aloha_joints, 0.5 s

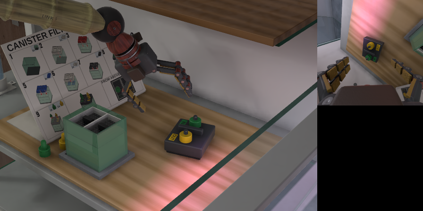R joints 10 0 19 94 -7 35 128, 677 -126 1020, 52 -15 -84, -60 64 -49, 129. Torso joints 21. Base. Camera -50 -1042 1681, 53 69 -50, 79 -61 0
[0.166, -0.008, 0.329, 1.643, -0.116, 0.607, 2.229, 0.98, 0.021, 0.000, 0.000, 0.000]

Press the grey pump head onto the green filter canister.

[0.214, 0.014, 0.395, 1.659, 0.029, 0.323, 2.370, 0.98, 0.021, 0.000, 0.000, 0.000]
